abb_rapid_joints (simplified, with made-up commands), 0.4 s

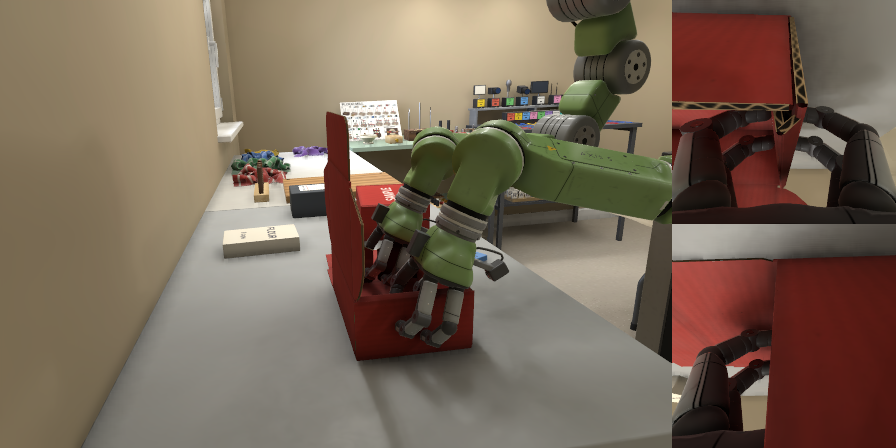R joints -17 -29 57 68 148 84 83, 517 -100 10, 46 0 -89, -1 100 0, 0, tips 19 -9 129, 18 5 129, -18 6 130, -18 -8 130. L joints -10 -26 52 77 23 -94 -51, 518 139 32, 42 1 -91, -1 100 0, 19, tips 18 15 130, 18 -20 129, -18 -17 129, -18 12 130. Torso joints 726. Base. Camera 666 675 346, -10 -96 -28, -99 12 -4
T_ROB_R: MoveAbsJ [-16.6,-29.1,57.2,68.4,148.2,83.5,82.7], v10, fine, tool0;
T_ROB_R: g_MoveTo 0.0;
T_ROB_R: Set_thumb [18.9,-8.8,129.0];
T_ROB_R: Set_index [18.4,5.5,129.0];
T_ROB_R: Set_middle [-18.4,6.0,129.8];
T_ROB_R: Set_ring [-18.4,-8.3,130.2];
T_ROB_L: MoveAbsJ [-10.4,-26.2,52.2,77.0,23.2,-93.7,-51.1], v10, fine, tool0;
T_ROB_L: g_MoveTo 18.8;
T_ROB_L: Set_thumb [18.3,15.3,129.8];
T_ROB_L: Set_index [18.4,-19.5,129.2];
T_ROB_L: Set_middle [-18.4,-17.3,129.2];
T_ROB_L: Set_ring [-18.4,12.2,129.6];
Set_torso [726.3];
Set_base [0.0,0.0,0.0];

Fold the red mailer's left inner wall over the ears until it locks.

T_ROB_R: MoveAbsJ [-16.3,-29.3,55.9,68.5,149.2,81.1,83.5], v20, fine, tool0;
T_ROB_R: g_MoveTo 0.5;
T_ROB_R: Set_thumb [18.0,3.3,121.1];
T_ROB_R: Set_index [18.4,-12.9,116.6];
T_ROB_R: Set_middle [-18.4,-13.1,115.1];
T_ROB_R: Set_ring [-18.4,11.7,115.5];
T_ROB_L: MoveAbsJ [-10.3,-25.8,51.4,76.4,22.7,-92.6,-51.8], v20, fine, tool0;
T_ROB_L: g_MoveTo 14.1;
T_ROB_L: Set_thumb [18.3,10.4,130.9];
T_ROB_L: Set_index [18.4,-20.5,130.4];
T_ROB_L: Set_middle [-18.4,-18.9,130.5];
T_ROB_L: Set_ring [-18.4,13.7,130.8];
Set_base [0.0,-0.1,0.0];
